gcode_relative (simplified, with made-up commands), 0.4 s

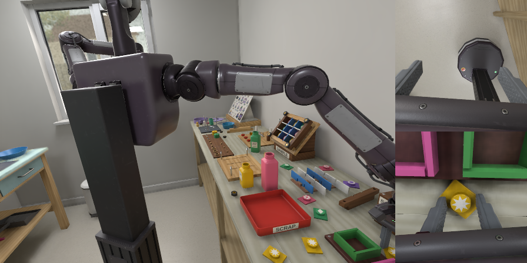R 85 -774 19, 0 0 -100, 80 60 0, 42. L 443 255 406, 0 0 -100, 0 -100 0, 110. Base. Camera -499 -478 552, 87 39 -30, 38 -92 -10

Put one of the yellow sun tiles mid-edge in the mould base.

T1 G91 G1 X0.0 Y0.0 Z0.0 A0.0 B0.0 C0.0 S23.6
